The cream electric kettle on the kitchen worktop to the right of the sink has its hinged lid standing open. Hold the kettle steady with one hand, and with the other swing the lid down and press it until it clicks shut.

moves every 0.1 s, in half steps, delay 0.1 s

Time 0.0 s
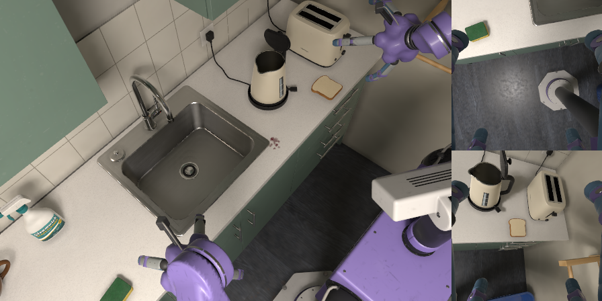C558 R594688461476567570597516518195t500390679i609500679m500609679r391500679 L466704302479594526514477596195t500610679i610500679m500390679r390500679

hold
Ri503500499r497500499
Ri513500494r487500494
Ri523500489r477500489
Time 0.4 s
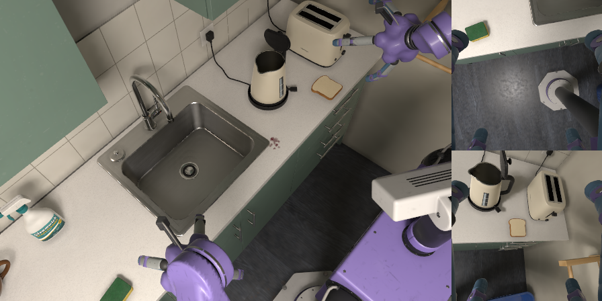C558 R594688461476567570597516518195t500390679i611500679m500609679r389500679 L466704302479594526514477596195t500610679i610500679m500390679r390500679

Ri526500486r474500486
Ri522500486r478500486
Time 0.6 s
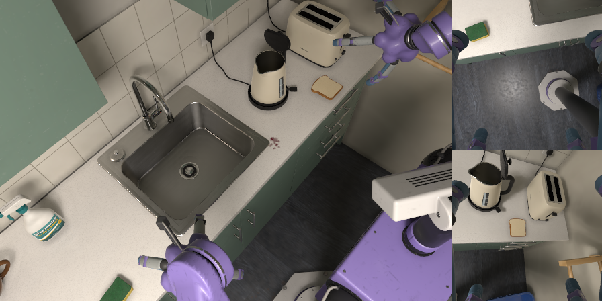C558 R594688461476567570597516518195t500390679i626500672m500609679r374500672 L466704302479594525514477596195t500610679i610500679m500390679r390500679

Ri515500488r485500488
hold
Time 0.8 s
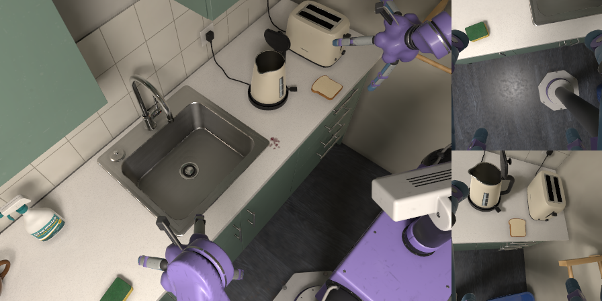C558 R594688461476567570597516518195t500390679i639500663m500609679r361500663 L466704302479594525514477596195t500610679i610500679m500390679r390500679

Ri505500496r495500496
Rt500501500m500499500
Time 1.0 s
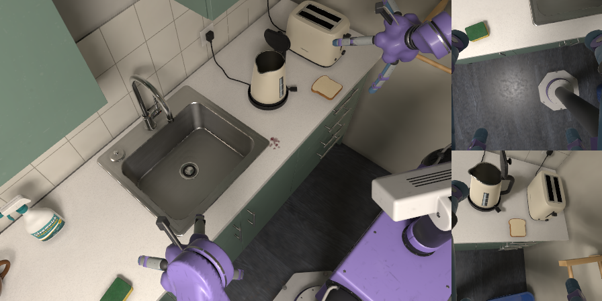C558 R594688461476567570597516518195t500390679i644500659m500609679r356500659 L466704302479594525514477596195t500610679i610500679m500390679r390500679

R495506506t500512500m500488500 L499506506503502497500
R488514517499498497500 L497514516505502494500
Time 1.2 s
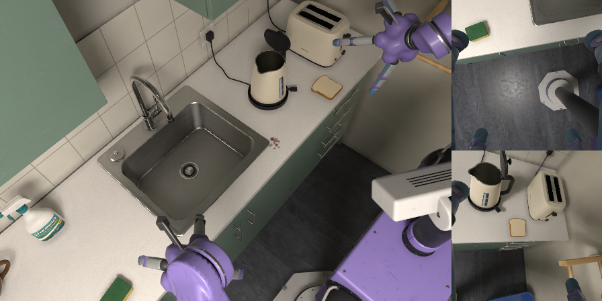C558 R594689461476567570597516518195t500391679i647500657m500608679r353500657 L466704302479594526514477596195t500610679i610500679m500390679r390500679

R478522525500496496500t500511500m500489500 L492520527509504491500
R479526528500496496500t500506499m500490499 L495524531509504489500
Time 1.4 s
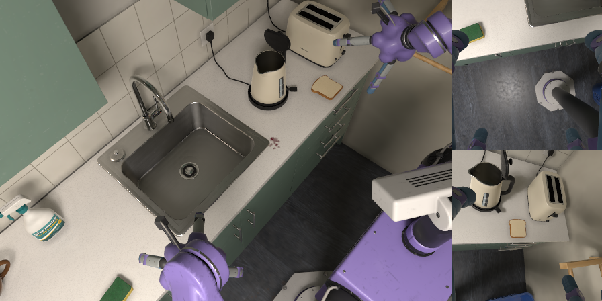C558 R592690463476567570597515519177t500402679i646500657m500598679r354500657 L465706304483594528514474596195t500610679i610500679m500390679r390500679

R476526529502496496500t500505500m500489500 L494526532512504488500
R475528530502494495500t500505500m500489500 L492528536513504486500
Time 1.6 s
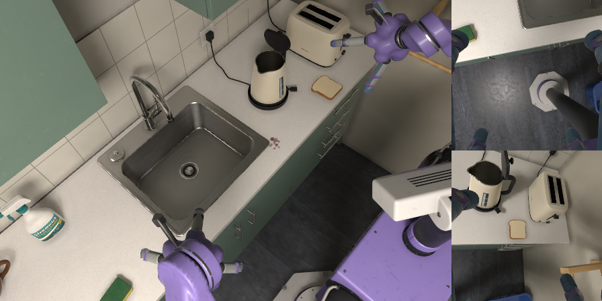C558 R589694467476568569597513521164t500406679i646500657m500590679r354500657 L465709309488593534515468594195t500610679i610500679m500390679r390500679

R473534536502494495500t500507500m500488500 L494530546514506484500
R470540541501492494500t500508500m500489500 L494534552514506484500
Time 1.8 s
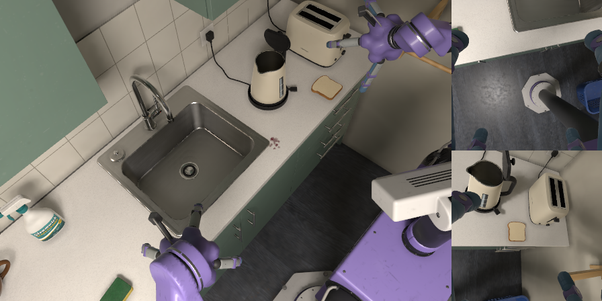C558 R587697470476568569597511523158t500408679i646500657m500586679r354500658 L465711312493592538515464592195t500610679i610500679m500390679r390500679

R467542542502492495500t500508500m500489500 L493538558515506482500
R467544542502492495500t500508500m500488500 L496540562517506481500
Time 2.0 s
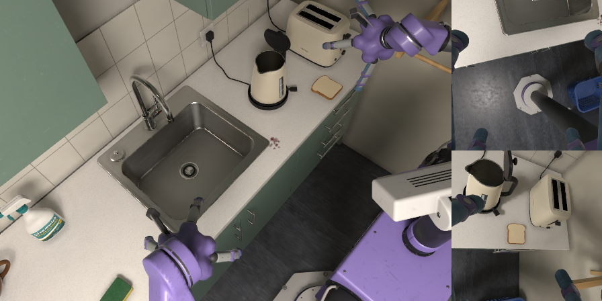C558 R583702476476568569596508526142t500415679i646500657m500577679r354500658 L464716320502590544514457589195t500610679i610500679m500390679r390500679

R473540540502492496500t500508500m500488500 L499534559515504482500
R478534534502494496500t500508500m500488500 L500528553514504484500
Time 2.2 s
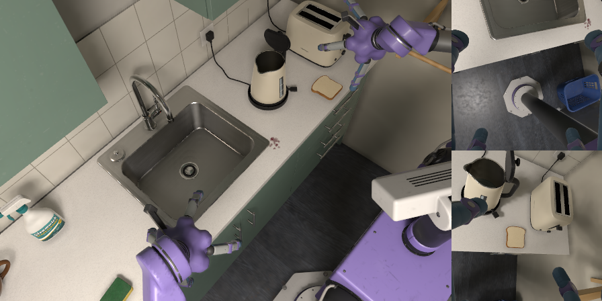C558 R581706479475568569596506528133t500419679i646500658m500572679r354500658 L464720325507588548513452587195t500610679i610500679m500390679r390500679

R478532529501494498500t500508500m500488500 L500526553513504486500
R477534531503492497500t500508500m500488500 L499530555511504485500
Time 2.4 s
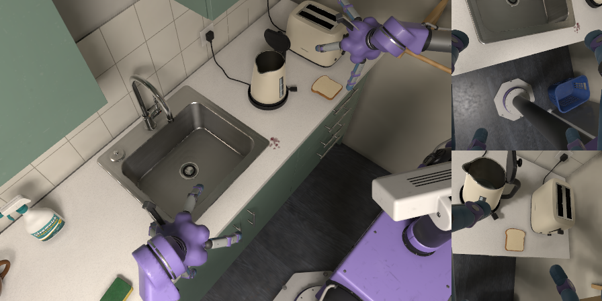C558 R579710483475568569595505530121t500424679i646500658m500565679r354500658 L465722331513584552511447584195t500610679i610500679m500390679r390500679

R477538536503492497500t500511500m500488500 L503532561512504483500
R477542540503492497500t500512500m500488500 L504536568515502482500
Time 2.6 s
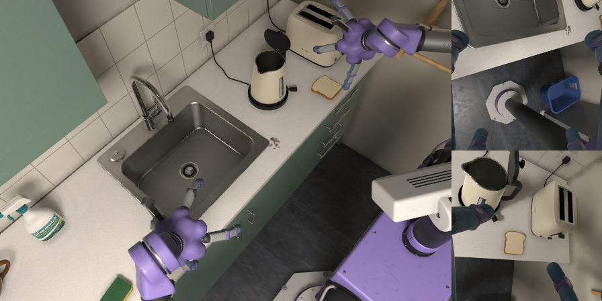C558 R576713486473568568594504533109t500429679i646500658m500558679r354500658 L465725337519581555509442581195t500610679i610500679m500390679r390500679

R476542538503492497500t500512500m500487500 L502540569515502482500
R477546540503490497500t500512500m500487500 L505540577515504481500
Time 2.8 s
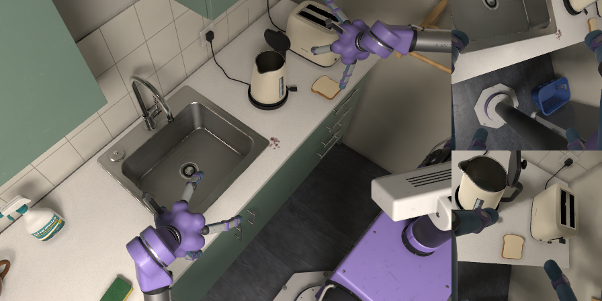C558 R573718490473568568593502536094t500437679i646500658m500550679r354500658 L465729344525576560506438578195t500610679i610500679m500390679r390500679

R477550545503490497500t500512500m500487500 L506540584515504481500
R478548543503490497500t500512500m500493500 L506542582514502480500
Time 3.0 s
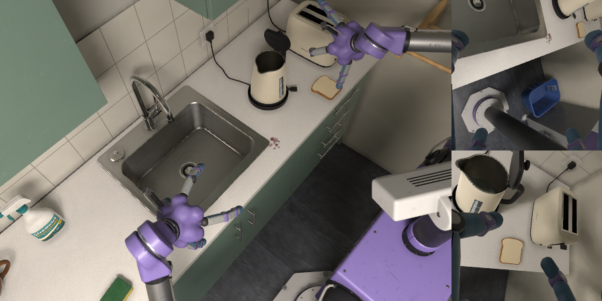C558 R571725496471567568592500539074t500447679i646500658m500541679r354500658 L466734355533569564501432573195t500610679i610500679m500390679r390500679

R481548542503488497500t500512500m500494500 L509540586514502480500
R480548544503488499500t500512500m500496500 L508542589514502478500
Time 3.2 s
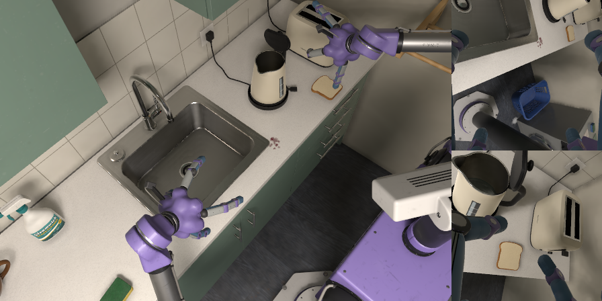C558 R569728499470567568591498542066t500452679i646500658m500538679r354500658 L467737362538565566497429571195t500610679i610500679m500390679r390500679

R482552544504488500500t500512500 L510542593514500480500
R482554544505486498500t500503499i499500501m500493498r501500501 L513542596514500480500
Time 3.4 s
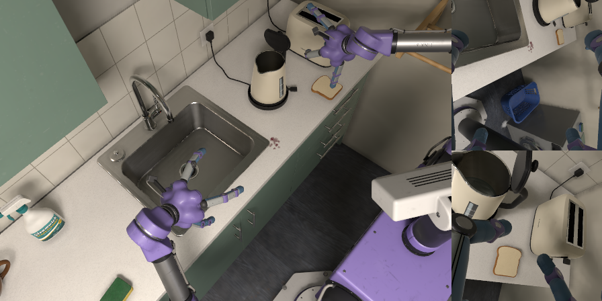C558 R567734504467566567589497546056t500460679i646500658m500535679r354500658 L468742372543558569492426567195t500610679i610500679m500390679r390500679

R481556546505486498500t500503500i499500500m500499500r501500500 L516540600513502482500
R483556547506486501500t500502500 L516542600510502483500
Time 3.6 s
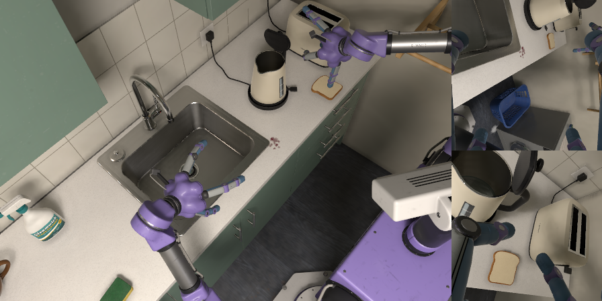C558 R565740509465566567586495550049t500463679i646500658m500532679r354500658 L470746382548551571486424564195t500610679i610500679m500390679r390500679

R485556548506484501500i501500499r499500499 L519540599510502483500
R487556549506484501500t500502500i503500497m500501500r497500497 L521538600507500484500
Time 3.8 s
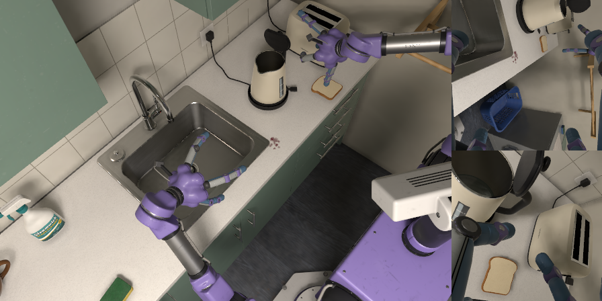C558 R564746514462564566584494554048t500465679i642500662m500533679r359500662 L472750393552545572482423561195t500610679i610500679m500390679r390500679

R487554549506482501500i503500497r497500497 L521538600507500485500
R488552550505480502500i505500496r495500496 L521538600506502487500
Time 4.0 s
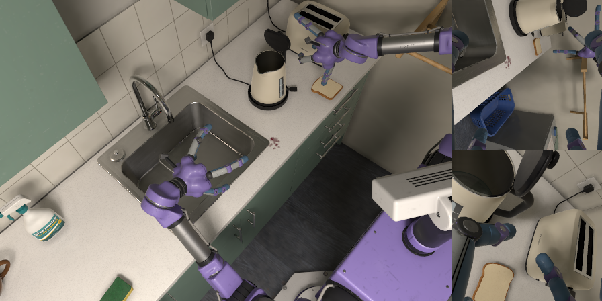C558 R562752519458563565580493559048t500466679i642500661m500533679r358500661 L475754403556540573478423559195t500610679i610500679m500390679r390500679

R489550552504480502500 L523536599504502486500
R486546551504478502500i505500496r495500496 L523536599503502488500
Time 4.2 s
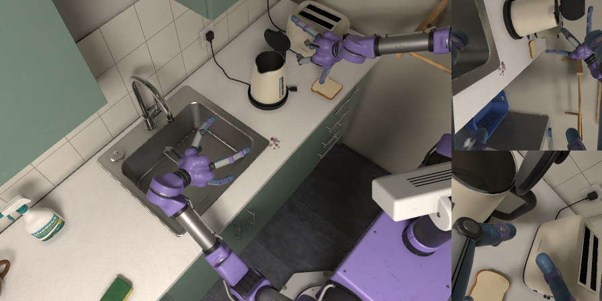C558 R561757524453561563576492564048t500466679i642500661m500533679r358500661 L478758414559535573475423558195t500610679i610500679m500390679r390500679

R485540548504476502500i504500497r496500497 L523536599502502490500
R485536544503476503500i502500498r498500498 L525534599501500489500
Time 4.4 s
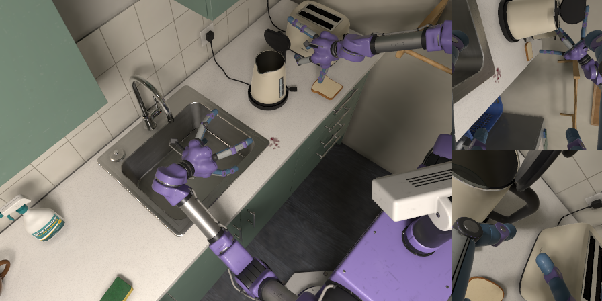C558 R559762529448561560571491570048t500466679i645500659m500533679r355500659 L481761425562532572472424558195t500610679i610500679m500390679r390500679

R483530536501476503500 L526534598500500491500
R484526530502474501500 L526534598499500493500
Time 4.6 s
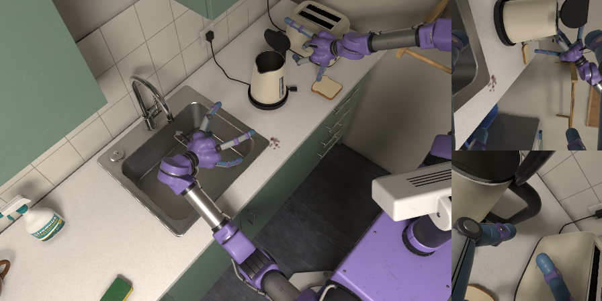C558 R557766534442560556564491576048t500466679i645500658m500533679r355500658 L484765435564529571469425559195t500610679i610500679m500390679r390500679

R487520525500474500500i502500498r498500498 L524534597499500493500
R487520518497474501500 L524532597498498495500
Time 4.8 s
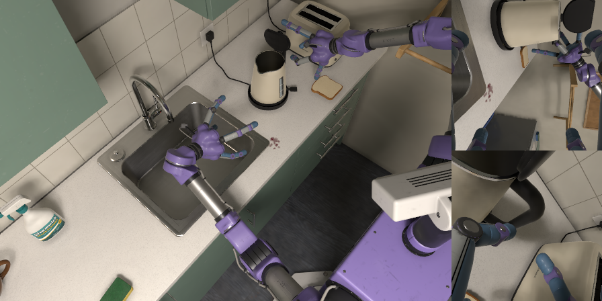C558 R555769537437559550557491582048t500466679i644500659m500533679r356500659 L487769446566528570468426559195t500610679i610500679m500390679r390500679

R490516513497474501500 L522530591498496495500
R493514510498474499500 L522528587497496497500
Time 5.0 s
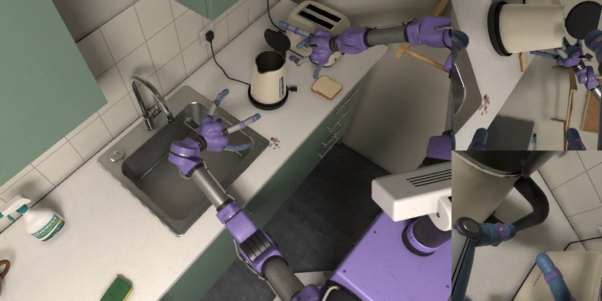C558 R554771538433560543549492587048t500466679i644500659m500533679r356500659 L491772456567527569466427560195t500610679i610500679m500390679r390500679

R497510507498474499500 L521528580497496497500
R498508505497474501500 L519524575496494498500
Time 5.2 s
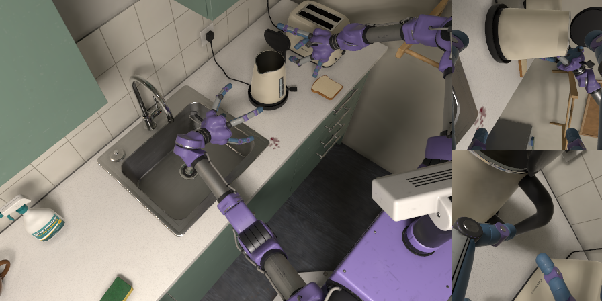C558 R553772539429561536540493591048t500466679i644500659m500533679r356500659 L494775465567526569465429561195t500610679i610500679m500390679r390500679

R503504503497474501500 L519522568495492498500
R504502500498474499500 L520518562496490500500
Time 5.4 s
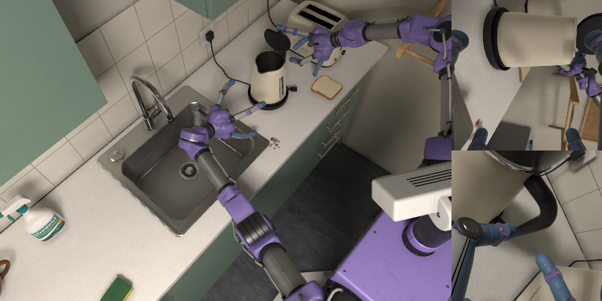C558 R553773539426561528531494595048t500466679i644500659m500533679r356500659 L497778473567526570463430562195t500610679i610500679m500390679r390500679

R507500499500480500500 L518514548496492500500
R505498498499486502500 L509510533497492501500
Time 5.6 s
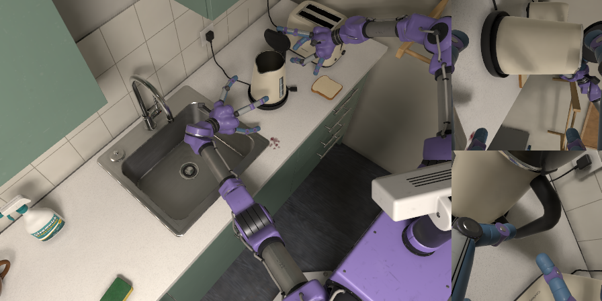C558 R554773538424561521522494597048t500466679i644500659m500533679r356500659 L500780479566527571462431562195t500610679i610500679m500390679r390500679

R503498497499492502500 L501504518
hold
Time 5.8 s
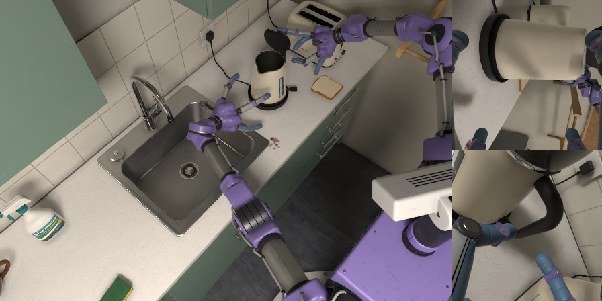C558 R554773538422561518518494598048t500466679i644500659m500533679r356500659 L501781482564528572461432562195t500610679i610500679m500390679r390500679

hold
hold
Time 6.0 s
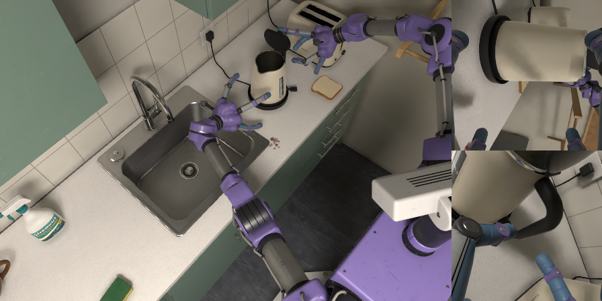C558 R554773538422560517517494598048t500466679i644500659m500533679r356500659 L501781482564528572460432561195t500610679i610500679m500390679r390500679

hold
L497502501
R492502503
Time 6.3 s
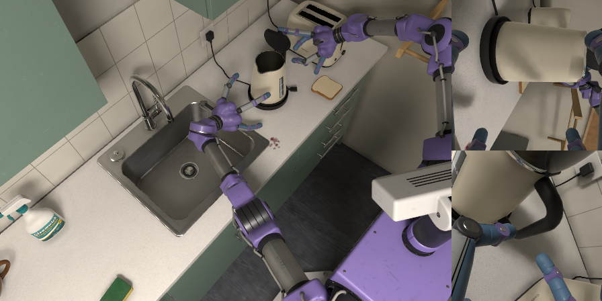C558 R554773538422560517518494598048t500466679i644500659m500533679r356500659 L501781482563528572460432561195t500610679i610500679m500390679r390500679

R478506510501500498500
R467512516502500496500 L500498500498500499500
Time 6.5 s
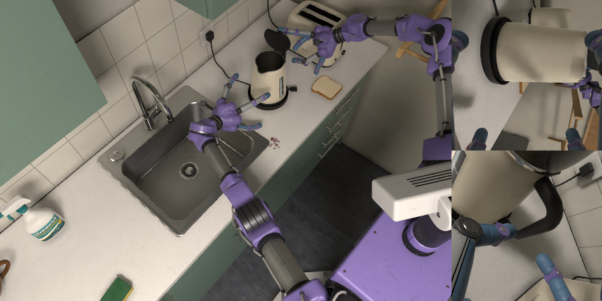C558 R553773538422560517518494598048t500466679i644500659m500533679r356500659 L501781482563528572460432561195t500610679i610500679m500390679r390500679

R458518520503500497500
R459520517
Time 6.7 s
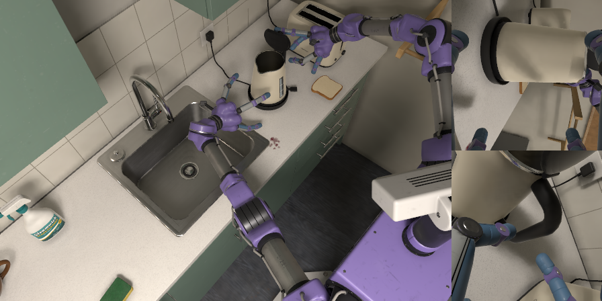C558 R549774540423561518517494598048t500466679i644500659m500533679r356500659 L501781482563528572460432562195t500610679i610500679m500390679r390500679

R466516511503498499500
R480508506
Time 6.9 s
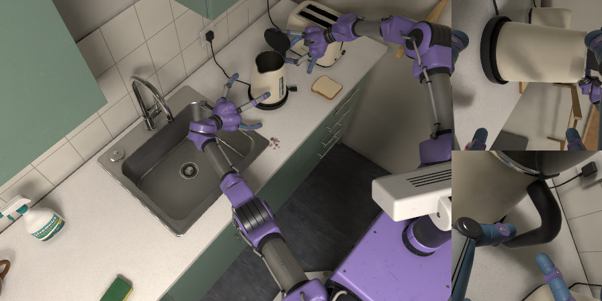C558 R546776542423562518517493598048t500466679i644500659m500533679r356500659 L501781482563528572460432562195t500610679i610500679m500390679r390500679

hold
hold
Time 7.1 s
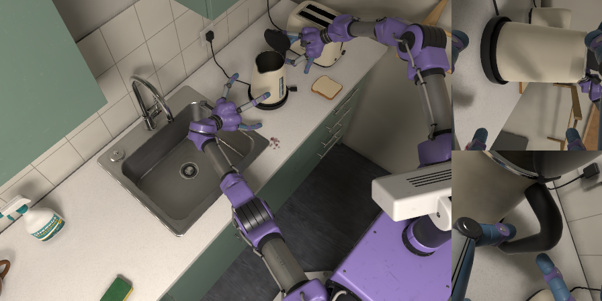C558 R543777542423562517516492598048t500466679i644500659m500533679r356500659 L501781482563528572460432562195t500610679i610500679m500390679r390500679

hold
Rt500505500i502500498m500495500r498500498
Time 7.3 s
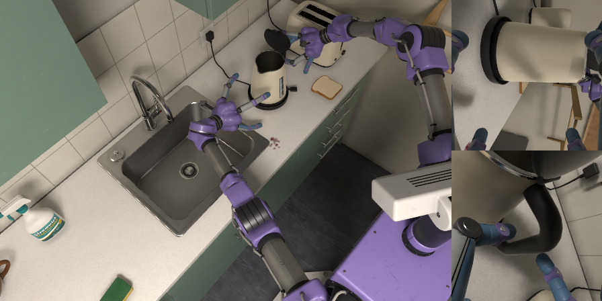C558 R543777542423562518516492598048t500466679i644500659m500533679r356500659 L501781482563528572460432562195t500610679i610500679m500390679r390500679

hold
Rt500505500m500495500
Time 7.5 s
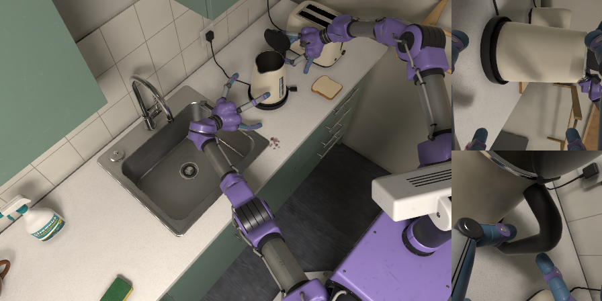C558 R543777542423562518516492598043t500469679i644500660m500532679r356500660 L501781482563528572460432562195t500610679i610500679m500390679r390500679

Rt500505500m500495500
Rt500505500m500495500
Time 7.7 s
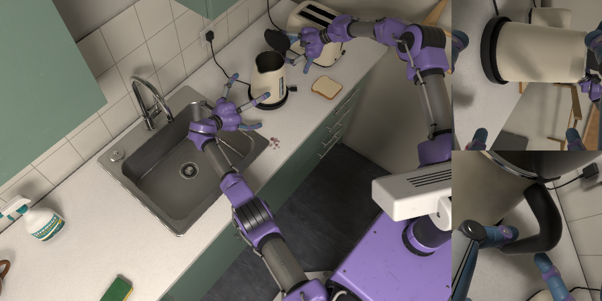C558 R543777542423562518516492598038t500471679i643500660m500529679r357500660 L501781482563528572460432562195t500610679i610500679m500390679r390500679

Rt500505500m500495500
Rt500505500m500494500
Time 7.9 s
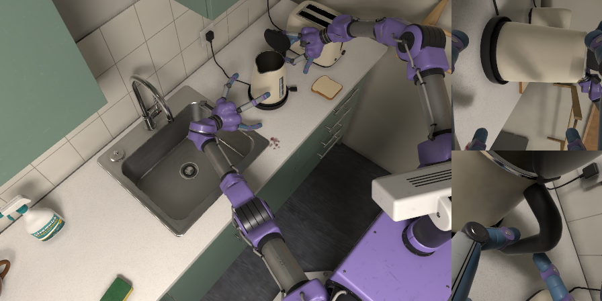C558 R543777542423562518516492598031t500475679i643500660m500526679r357500660 L501781482563528572460432562195t500610679i610500679m500390679r390500679

Rt500505500m500494500
Rt500505500m500494500
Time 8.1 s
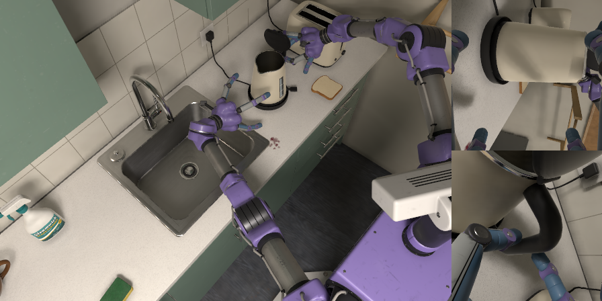C558 R543777542423562518516492598025t500478679i643500660m500523679r357500660 L501781482563528572460432562195t500610679i610500679m500390679r390500679

Rt500500499m500494500
Rt500499499m500494499
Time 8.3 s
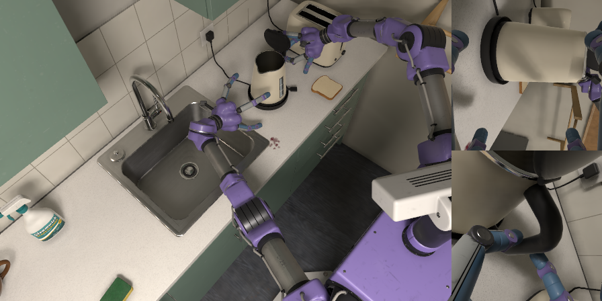C558 R543777542423562518516492598021t500479680i643500660m500519680r357500660 L501781482563528572460432562195t500610679i610500679m500390679r390500679

Rt500506498m500494497
Rt500515494i499500500m500485491r501500500
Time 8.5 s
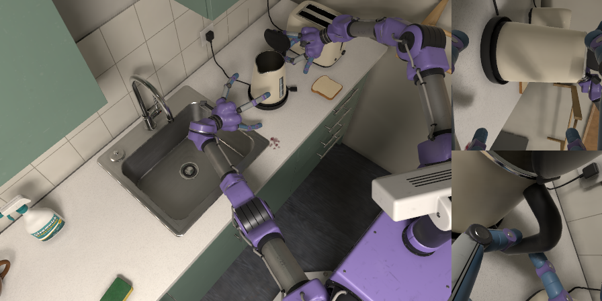C558 R543777543423562518516492598020t500477679i643500660m500517680r357500660 L501781482563528572460432562195t500610679i610500679m500390679r390500679

Rt500522489i496500504m500476484r504500504
Rt500522487i493500506m500472481r507500506
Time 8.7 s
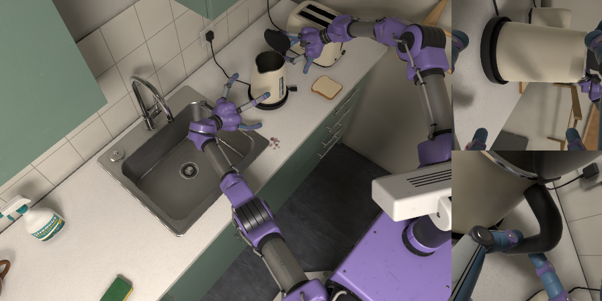C558 R543777542423562518516492598017t500480679i641500662m500517679r359500662 L501781482563528572460432562195t500610679i610500679m500390679r390500679

Rt500522487i493500505m500471480r507500505
Ri493500505m500471481r507500505
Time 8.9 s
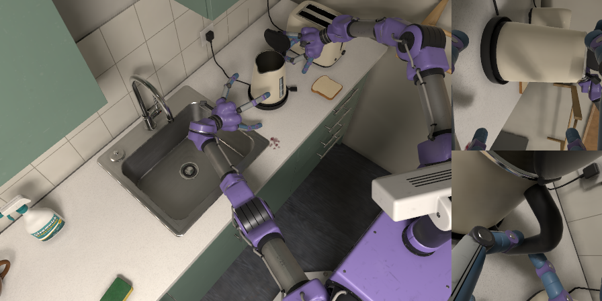C558 R543777542423562518516492598016t500481679i636500666m500517679r364500666 L501781482563528572460432562195t500610679i610500679m500390679r390500679

Ri493500505r507500505
Ri492500505r507500505
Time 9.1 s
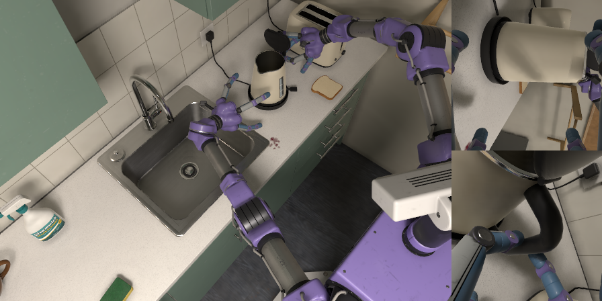C558 R543777542423562518516492598016t500481679i633500668m500517679r367500668 L501781482563528572460432562195t500610679i610500679m500390679r390500679

R497500497
R492500488r502500501
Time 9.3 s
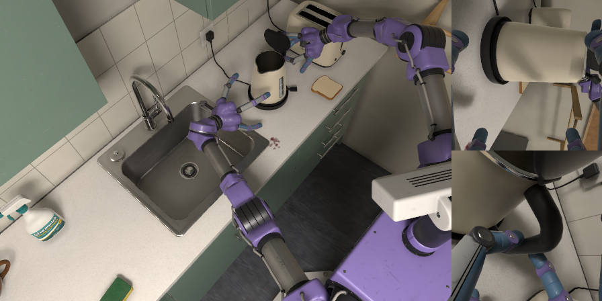C558 R543777542423562518516492598016t500481679i628500671m500517679r371500671 L501781482563528572460432562195t500610679i610500679m500390679r390500679

R486500474t500521488i496500502r499500499
R477502459i496500502
